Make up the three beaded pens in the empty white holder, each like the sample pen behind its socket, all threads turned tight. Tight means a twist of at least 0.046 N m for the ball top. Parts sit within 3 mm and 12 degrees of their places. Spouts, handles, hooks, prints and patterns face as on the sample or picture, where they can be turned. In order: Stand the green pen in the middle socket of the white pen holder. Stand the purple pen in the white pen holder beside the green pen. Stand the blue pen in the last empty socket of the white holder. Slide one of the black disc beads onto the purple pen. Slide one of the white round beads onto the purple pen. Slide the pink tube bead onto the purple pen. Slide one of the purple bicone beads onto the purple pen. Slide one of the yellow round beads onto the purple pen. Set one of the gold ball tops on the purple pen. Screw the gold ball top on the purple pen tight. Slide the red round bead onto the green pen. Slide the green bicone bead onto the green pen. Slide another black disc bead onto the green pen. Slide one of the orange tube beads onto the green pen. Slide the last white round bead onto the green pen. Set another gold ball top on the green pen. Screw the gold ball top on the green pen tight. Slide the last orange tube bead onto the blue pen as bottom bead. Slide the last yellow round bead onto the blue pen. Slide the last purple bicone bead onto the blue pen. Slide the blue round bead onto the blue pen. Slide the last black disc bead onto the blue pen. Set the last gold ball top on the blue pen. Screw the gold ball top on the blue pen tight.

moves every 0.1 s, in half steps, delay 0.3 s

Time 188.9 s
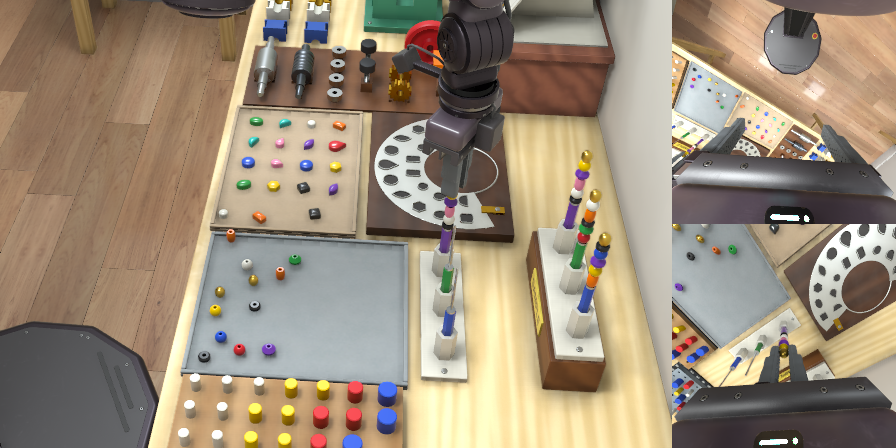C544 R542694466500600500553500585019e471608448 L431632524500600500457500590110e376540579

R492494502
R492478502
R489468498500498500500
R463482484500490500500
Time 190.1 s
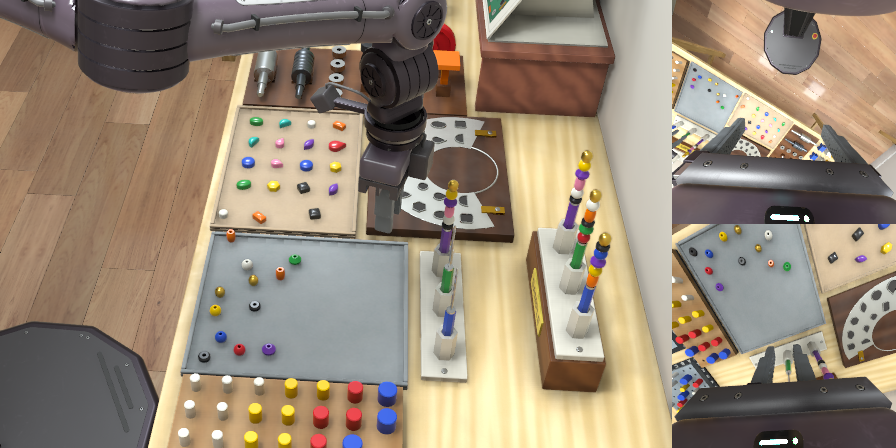C544 R514700450501600500526500597025e456608414 L431632524500600500457500590110e376540579

R411542453500474500500
R411542455500474500500
R413542454500474500500
R416544458500476500500
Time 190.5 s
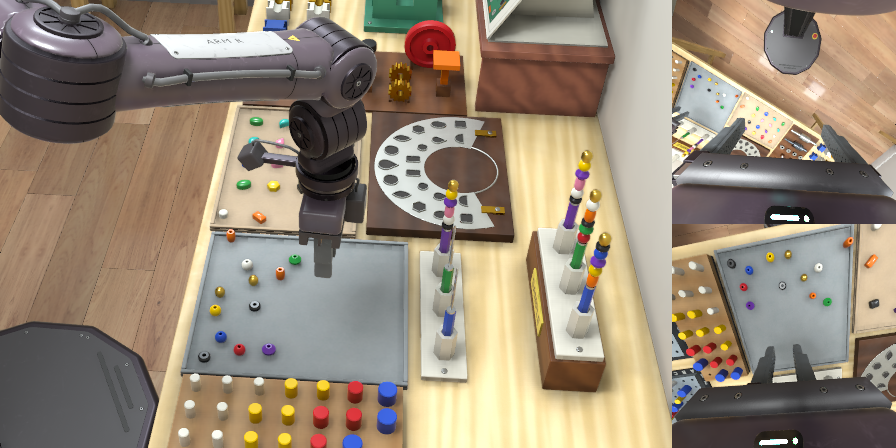C544 R497709441500600500508500600025e443610400 L431632524500600500457500590110e376540579

R421548461500476500500
R444546472500482500500
R470538486500492500500
R488522494
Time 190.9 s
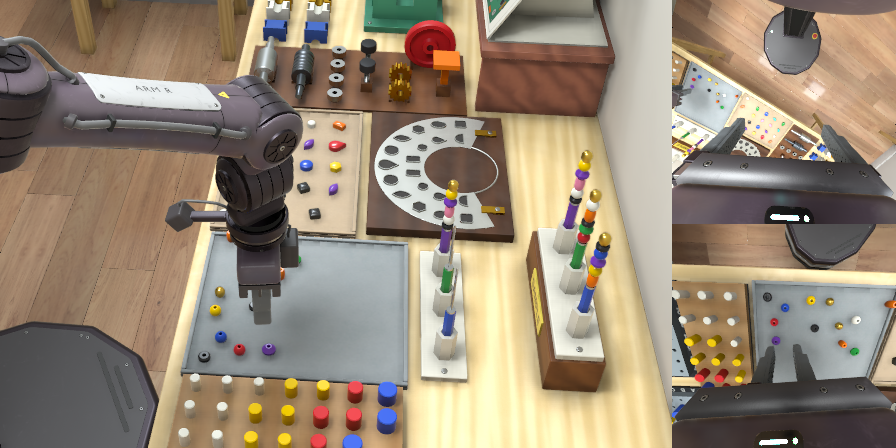C544 R479720431500600500488500599025e430609392 L431632524500600500457500590110e376540579

R496506499
hold
hold
hold
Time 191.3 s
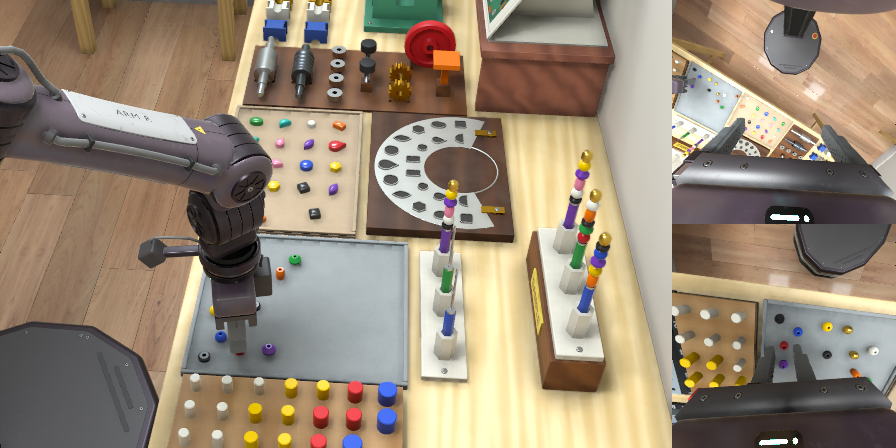C544 R475725429500600500484500599025e430609392 L431632524500600500457500590110e376540579

hold
hold
hold
hold
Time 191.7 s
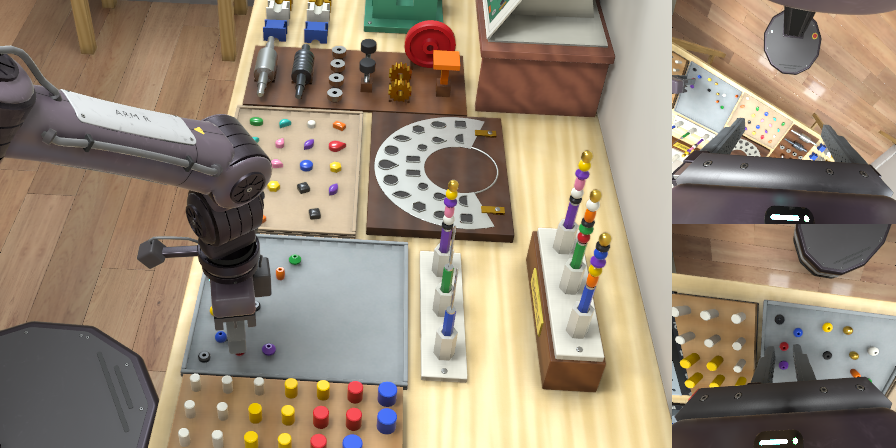C544 R475725429500600500485500599025e430609392 L431632524500600500457500590110e376540579

R499498502
R500498502
hold
hold
R498512500500498500500
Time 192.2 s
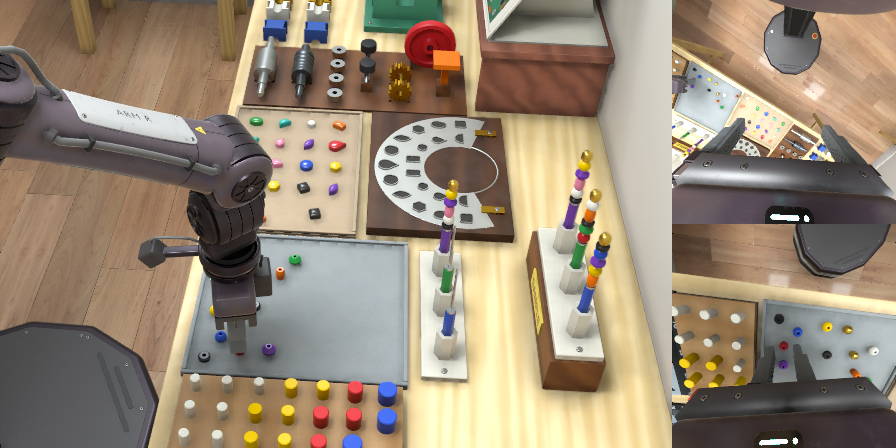C544 R475725430500600500485500599025e430609392 L431632524500600500457500590110e376540579

R498524500
R498528500
R500526500
R498514500
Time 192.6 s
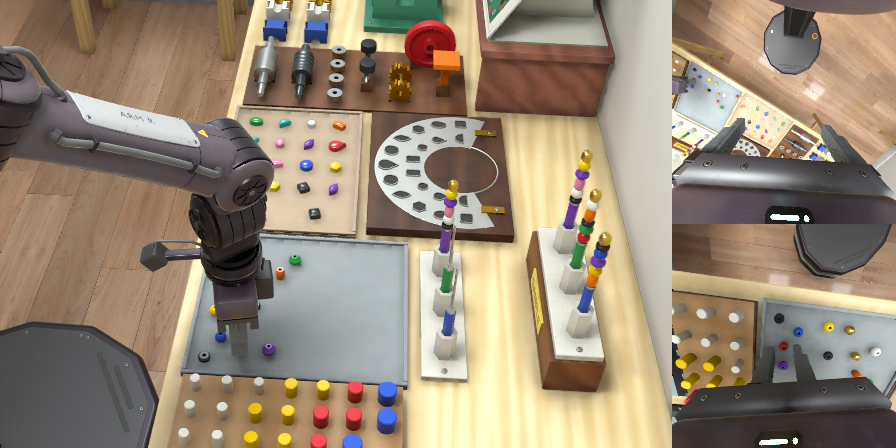C544 R475728429500600500484500599025e432610393 L431632524500600500457500590110e376540579

hold
hold
R498498500500500500485
hold
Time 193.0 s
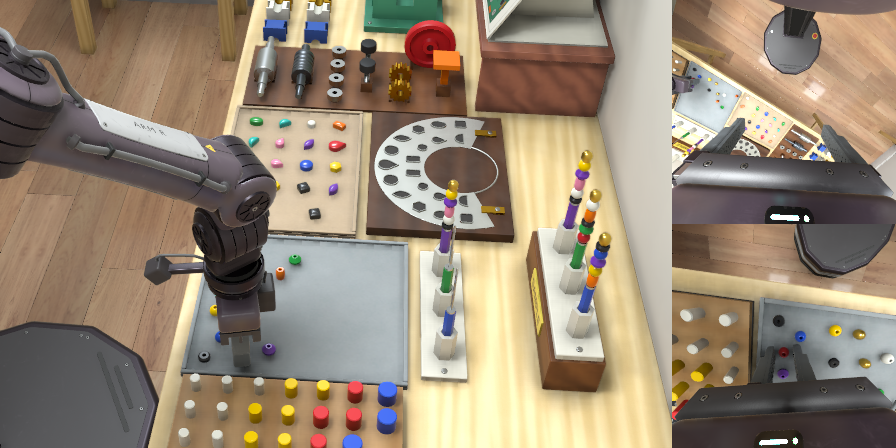C544 R476732429500600500484500599025e434611394 L431632524500600500457500590110e376540579

hold
hold
hold
hold
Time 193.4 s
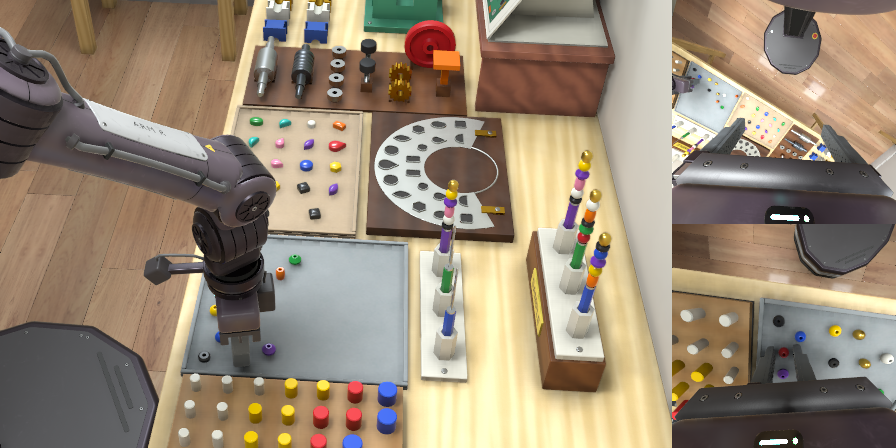C544 R476732429500600500484500599016e434611394 L431632524500600500457500590110e376540579

hold
R496498501500500500496
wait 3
R498498500
hold
hold
R498482500
R500462502
R514440505
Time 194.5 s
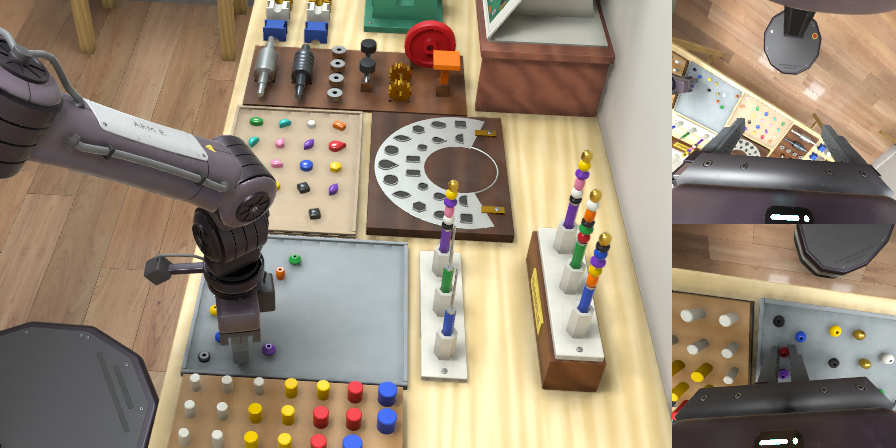C544 R476732429500600500484500599014e434611394 L431632524500600500457500590110e376540579

R531424511
R554428520500498500500
R572442526500496500500
R581448528500496500500
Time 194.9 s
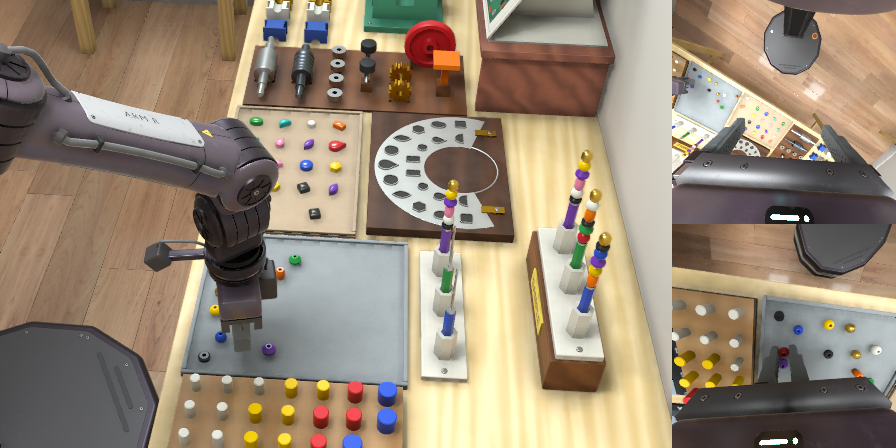C544 R478722430500600500484500599014e430609392 L431632524500600500457500590110e376540579

R582448528500496500500e558498538 Le503500495
R581448528498496500500e559490544
R582446526498496499500
R578448527
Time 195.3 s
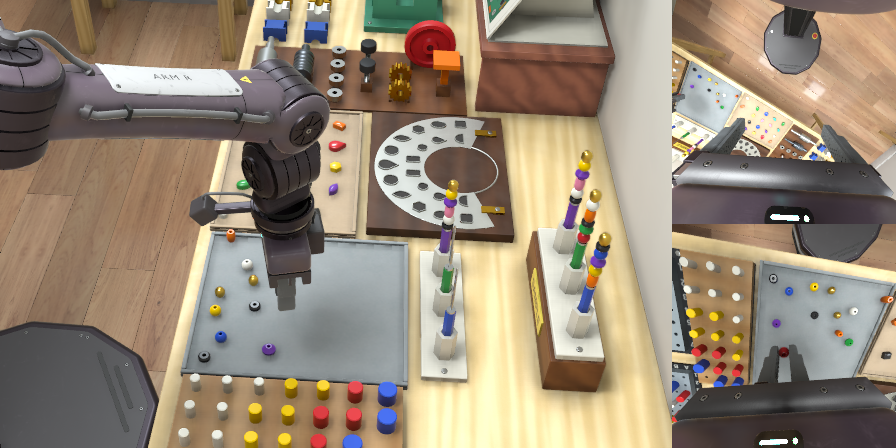C544 R495709436500600501481499598014e440609398 L431632524500600500457500590110e376540579

R579448529500498500500
R581448528500496500500e559478568
R582452526500496500500e560466582
R585460523500496498500e559474595
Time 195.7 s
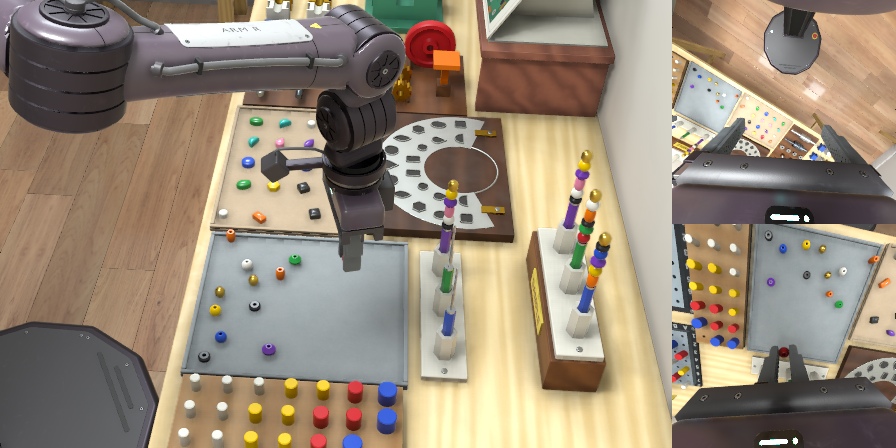C544 R516696442500600500479500598014e453607410 L431632524500600500457500590110e376539579

R583474520e556488606
R564488512500498498500e544496599 Le503506497
R541496507
R519494502
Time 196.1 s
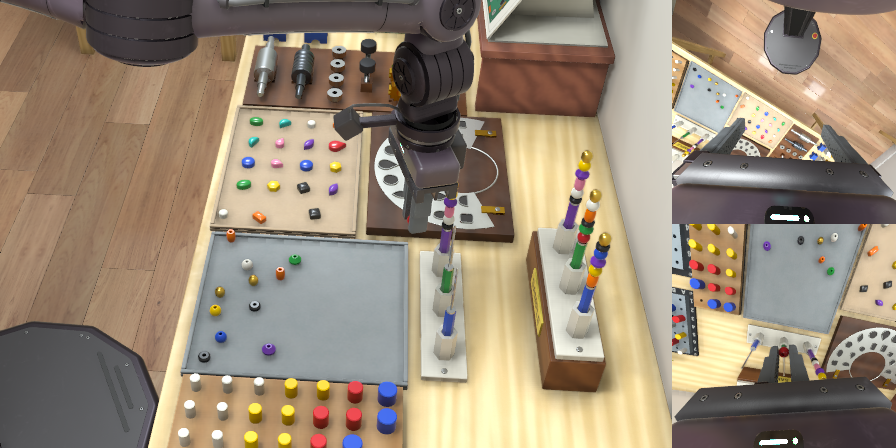C544 R533689447499600500476500597014e466602429 L431632524500600500457500590110e377538579

hold
hold
hold
hold
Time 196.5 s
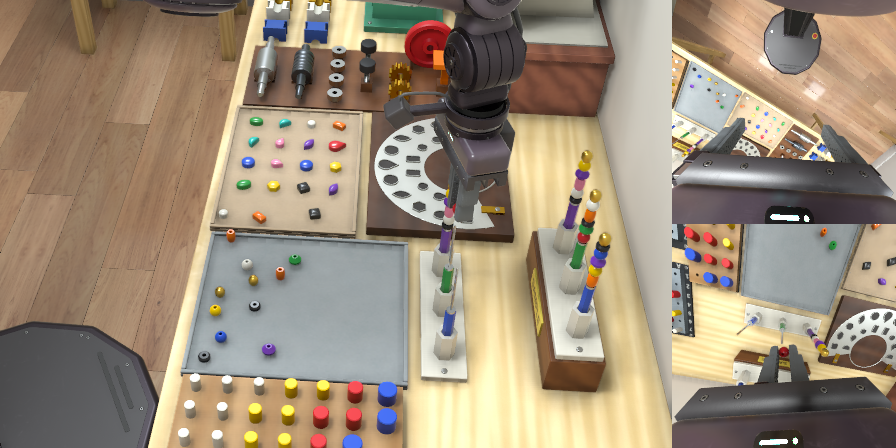C544 R542688449500600500475500597014e469602439 L431632524500600500457500590110e376540579

R497498503
hold
hold
hold
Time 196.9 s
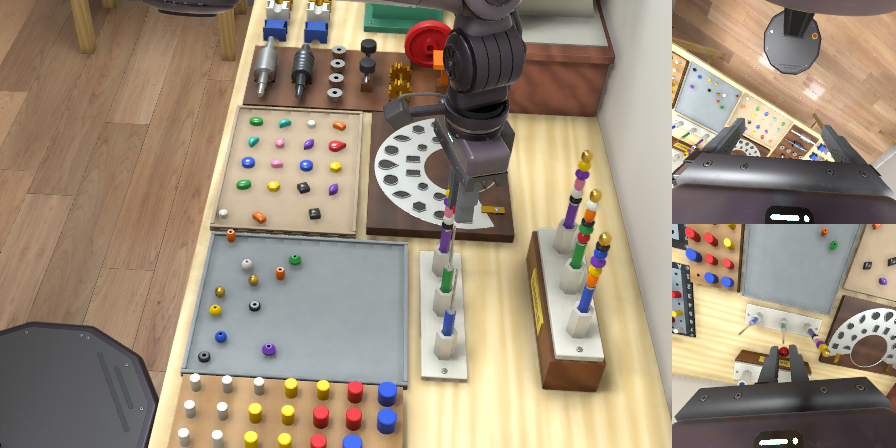C544 R542688448500600500475500597014e469602439 L431632524500600500457500590110e376540579

hold
R492498500
R490498500
hold
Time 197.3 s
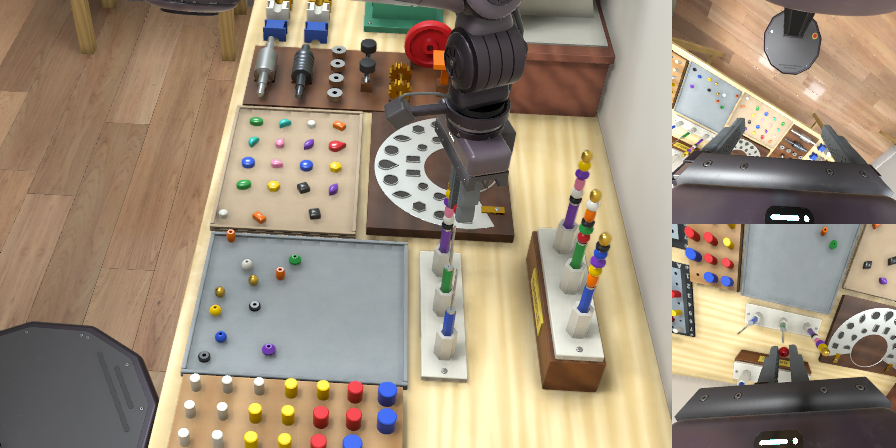C544 R542688448500600500475500597014e469602439 L431632524500600500457500590110e376540579

hold
R494496499496500499500
R496496499489500496500
R496498501483500496500
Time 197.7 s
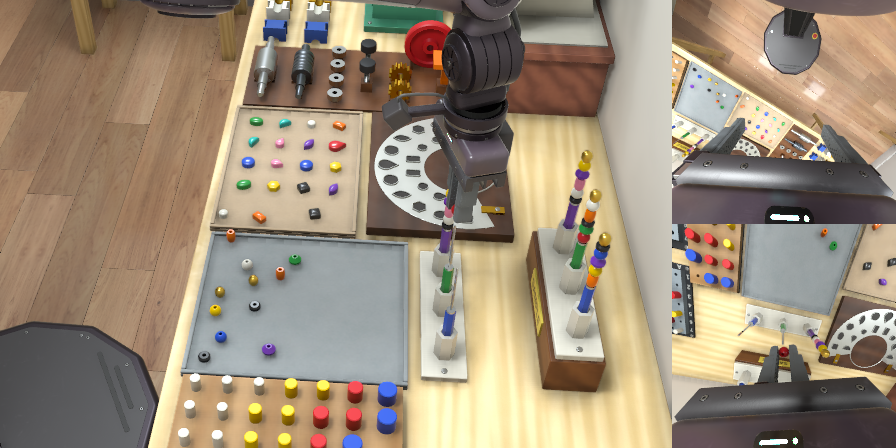C544 R541688448500600500475500597014e469602438 L431632524500600500457500590110e376540579

R494498501478500495500
R496498501475500491500
R496498501475500491500
R496496499480500494500
